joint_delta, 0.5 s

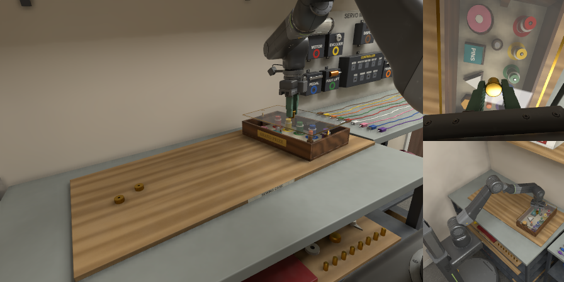R joints 18 61 50 0 69 -38, 681 -266 117, 0 0 -100, 35 -94 0, 27. Torso joints 522. Base. Camera 27 353 381, 85 -37 -38, -44 -90 -9

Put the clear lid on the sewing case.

R498497503500500502494 B500500500
